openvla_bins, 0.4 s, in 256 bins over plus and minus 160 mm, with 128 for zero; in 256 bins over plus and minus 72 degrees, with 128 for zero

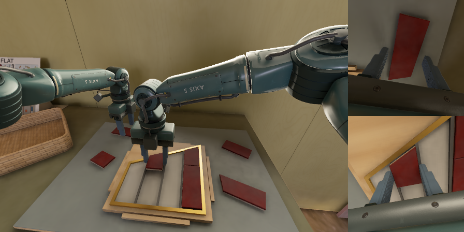R -56 129 451, -1 86 52, 99 6 -9, 48. L -191 46 607, 0 85 53, 27 -51 82, 63. Base. Camera 398, 0 -85 -52

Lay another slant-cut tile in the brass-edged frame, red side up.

128 134 132 128 128 128 92 128 135 133 128 128 128 145 128 128 128
